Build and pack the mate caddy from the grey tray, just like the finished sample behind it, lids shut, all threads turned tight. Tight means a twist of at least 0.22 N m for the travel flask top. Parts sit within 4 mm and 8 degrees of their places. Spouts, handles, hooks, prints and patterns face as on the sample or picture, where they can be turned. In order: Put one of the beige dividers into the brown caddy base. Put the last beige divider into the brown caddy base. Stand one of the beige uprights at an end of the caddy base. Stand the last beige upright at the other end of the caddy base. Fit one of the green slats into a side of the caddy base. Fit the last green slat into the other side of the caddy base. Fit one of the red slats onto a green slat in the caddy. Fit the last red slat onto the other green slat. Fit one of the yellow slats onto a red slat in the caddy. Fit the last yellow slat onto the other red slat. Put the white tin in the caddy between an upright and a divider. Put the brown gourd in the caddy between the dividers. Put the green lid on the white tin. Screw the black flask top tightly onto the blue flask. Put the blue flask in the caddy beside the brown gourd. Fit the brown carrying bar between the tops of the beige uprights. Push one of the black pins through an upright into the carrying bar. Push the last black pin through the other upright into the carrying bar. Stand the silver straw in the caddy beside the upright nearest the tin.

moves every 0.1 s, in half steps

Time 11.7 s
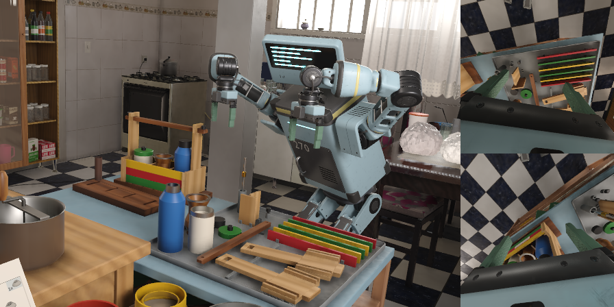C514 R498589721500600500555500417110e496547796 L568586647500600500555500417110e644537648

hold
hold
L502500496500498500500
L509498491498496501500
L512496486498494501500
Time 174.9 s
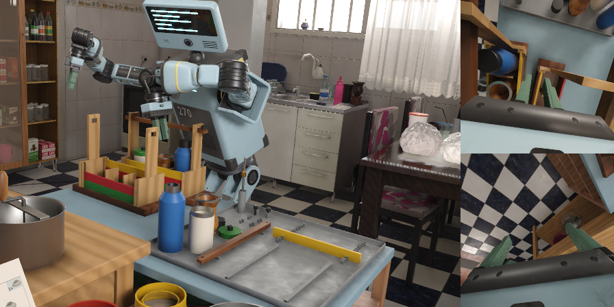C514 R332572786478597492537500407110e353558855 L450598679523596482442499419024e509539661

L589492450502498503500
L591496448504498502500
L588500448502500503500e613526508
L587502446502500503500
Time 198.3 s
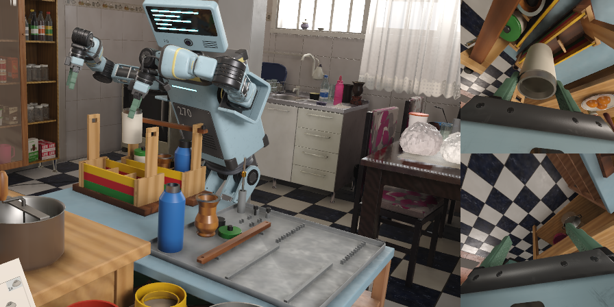C514 R332572786478597492537501407110e353558855 L415583697470595500503501400071e502536663

L404546516500516503500e415522515
L405548508500516500500e416526520
L415548501500514500500e428526519
L429546493498510501500
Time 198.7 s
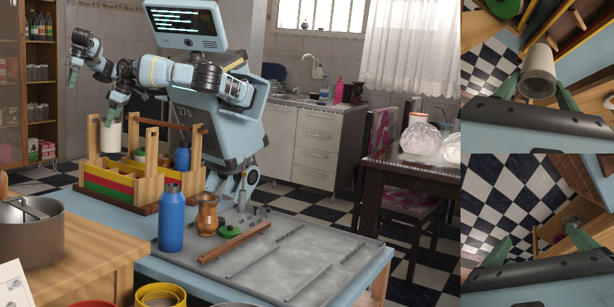C514 R332572786478597492537501407110e353558855 L397592699470595503493501400071e484541667

L454544491498506501500
L474536491
L490522492
hold
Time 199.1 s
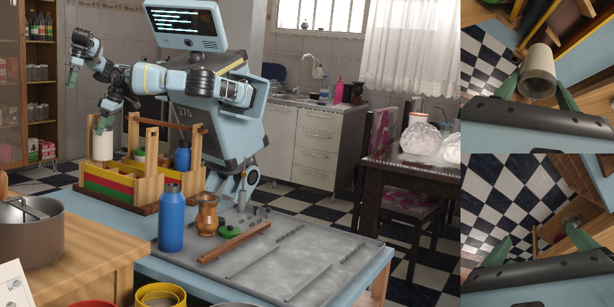C514 R332572786478597492537500407110e353558855 L390600698470595503490500400071e479546669

hold
hold
L499510498
L500524497
L502540499
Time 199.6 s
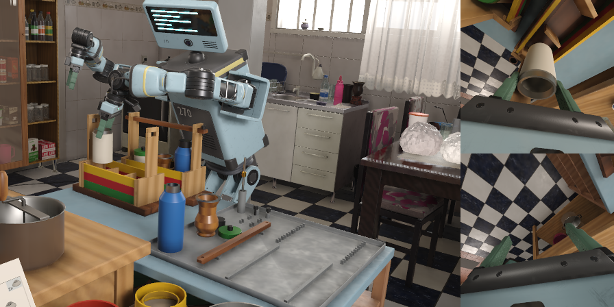C514 R332572786478597492537500407110e353558855 L390603697470595503490500400071e479547668

L500552500
L500560500e494524499
L501562502e499520498
L500556500
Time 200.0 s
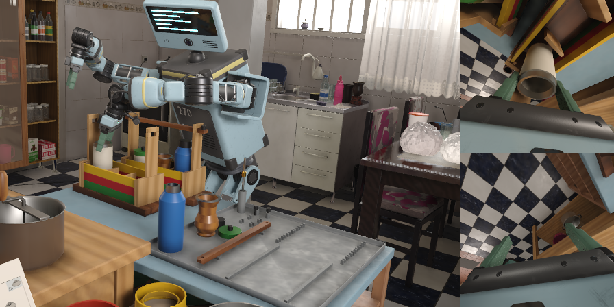C514 R332572786478597492537500407110e353558856 L390616697470595503490500400071e478553668

L500552500
L500542500
L500534500
L500526500
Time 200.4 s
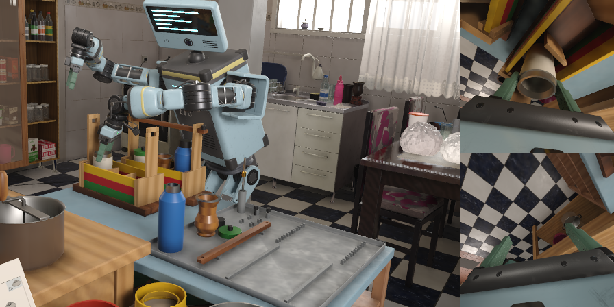C514 R332572786478597492537500407110e353558856 L390625697470595503490500400071e477558668

L500522500
L500512500
hold
hold
L500502500500500500510
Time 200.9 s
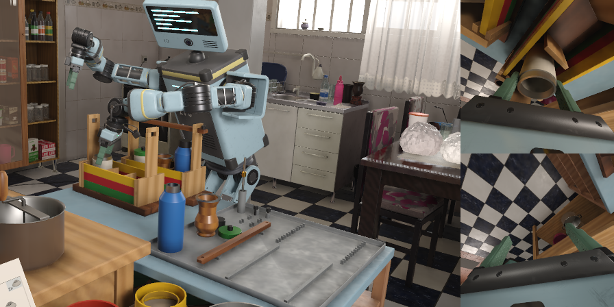C514 R332572786478597492537500407110e353558856 L390627697470595503490500400071e477559668

hold
hold
hold
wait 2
L504486499500500500518
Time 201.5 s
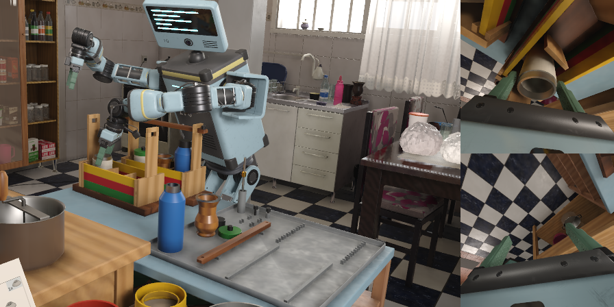C514 R332572786478597492537500407110e353558856 L390627697470595503490500400081e477560668

L509468499
L515448497
L520432493e521460492
L523416491500500497500e521452495
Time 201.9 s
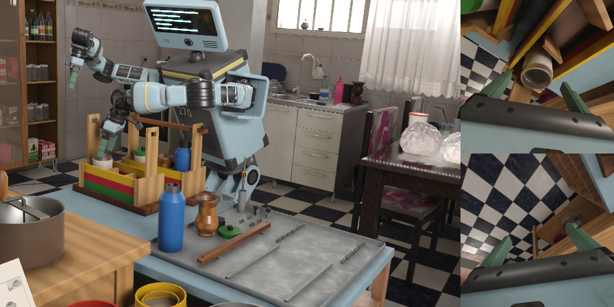C514 R332572786478597492537500407110e353558856 L393617697470595503490500400099e480554666

L523406484499502496500e522452497
L530408474500502493500e533454494
L538414461500502493500e539458492
L549422451498502494500
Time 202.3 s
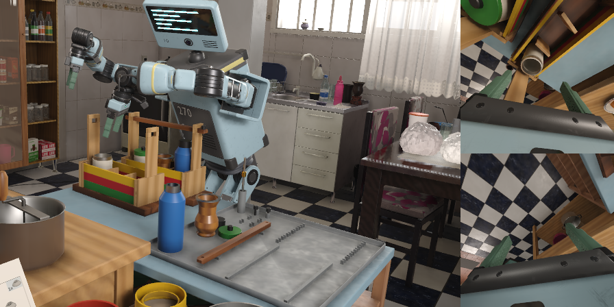C514 R332572786478597492537500407110e353558856 L400597691473596503489500401099e488544665

L558432447498502494500
L565442442501502494500
L570452439501502494500
L574462435498500494500e568490489
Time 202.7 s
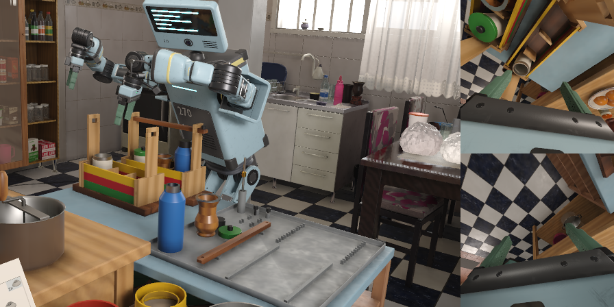C514 R332572786478597492537500407110e353558855 L414583679477597503487500401099e501540662

L577470436498500494500e570490492
L579478435500502493500
L582486435500502493500
L583490434498502494500
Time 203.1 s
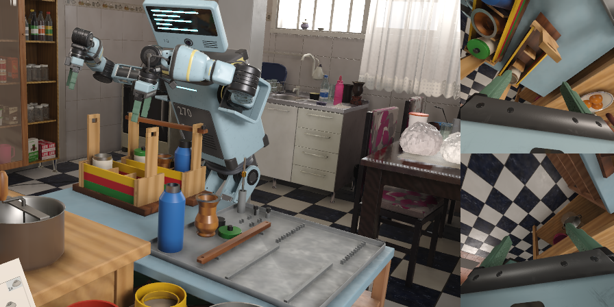C514 R332572786478597492537500407110e353558856 L429579667481598503487500401099e517541660

L583496434498502494500
L583502434498502494500e563512502
L583508434500502493500e557512504
L580514434500500493500e558520506
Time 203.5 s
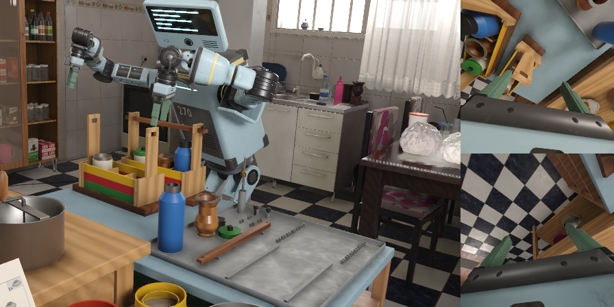C514 R332572786478597492537500407110e353558856 L450578651485599503485500401099e531544660

L580520434498500494500e553522506
L582524435498502494500e550518509
L580528436498502494500
L576536437498502494500
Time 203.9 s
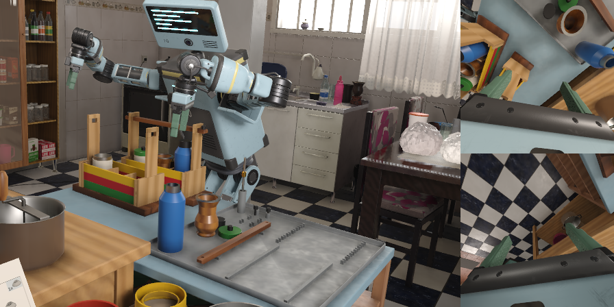C514 R332572786478597492537500407110e353558856 L467583636490599502484500401099e543549662

L573542437498502494500
L568550437498502494500
L565556440498502494500
L559566444498502494500
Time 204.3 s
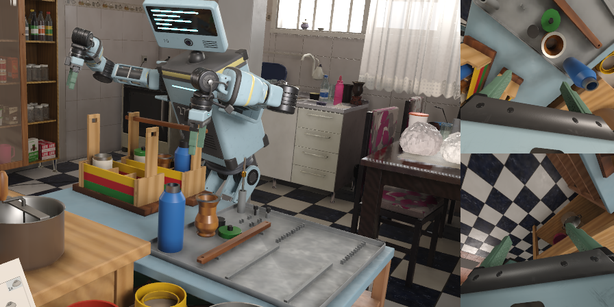C514 R332572786478597492537500407110e353558856 L483594623494600502482500402099e549554664

L550574450498502494500
L540584460498500494500
L529586468498500494500
L518572480499502496500e495510496
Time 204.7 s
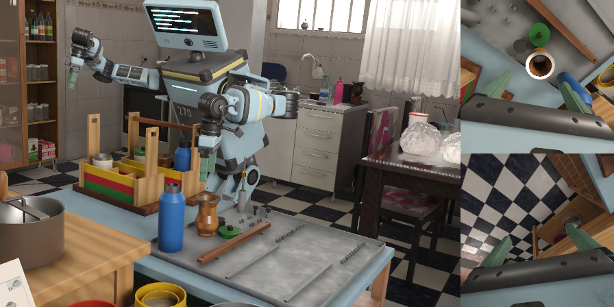C514 R332572786478597492537500407110e353558856 L491612613498600501481501402099e550559664

L507554493e496504498
L502528499499500498500
hold
hold
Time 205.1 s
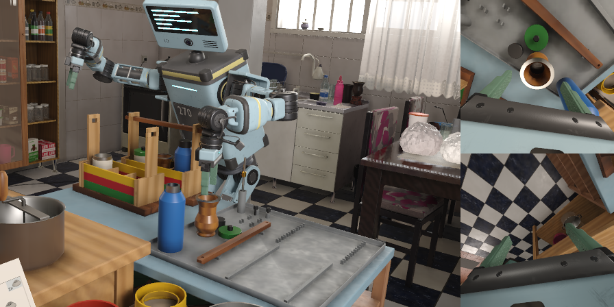C514 R332572786478597492537500407110e353558856 L493619612500600501481501402099e550559663

hold
L500512500
L500526500
L500538500
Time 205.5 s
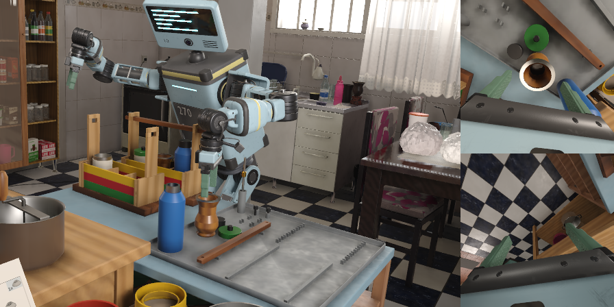C514 R332572786478597492537500407110e353558856 L493622612500600501481501402099e549560663

L498542501
L498538501
L500528500
L502514499
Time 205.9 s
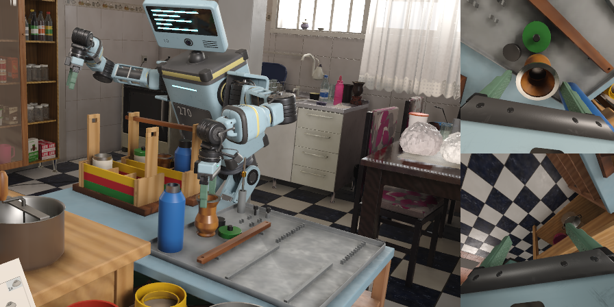C514 R332572786478597492537500407110e353558856 L492630612500600501481501402099e549562663

hold
L500500500
hold
L500500500500500500460
L500500500500500500460
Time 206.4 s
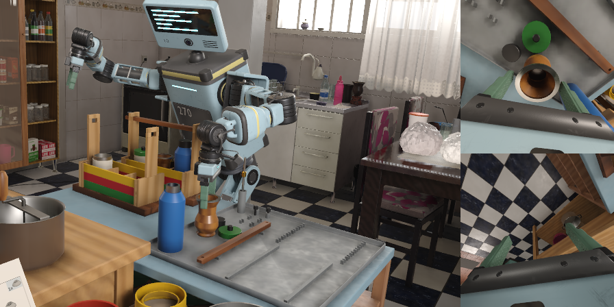C514 R332572786478597492537500407110e353558856 L492630612500600501481501402085e549562663

L500500500500500500460
L500500500500500500460
L500500500500500500490
L500500500500500500490
L500500500500500500490
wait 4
L500486500
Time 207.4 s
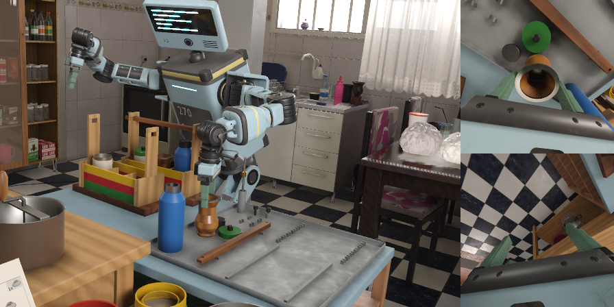C514 R332572786478597492537500407110e353558856 L492630612500600501481501402078e549562663

L498472501
L488462501
L477456502
L451452503500498500500
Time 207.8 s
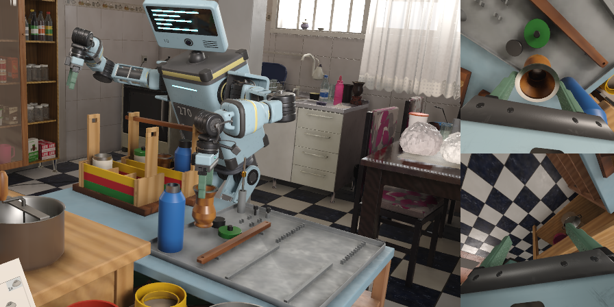C514 R332572786478597492537500407110e353558856 L489622612500600501481501402078e548560663

L429450506e449478482
L412452510500498500500e440474484
L407454514e434474486
L405458518500498500500
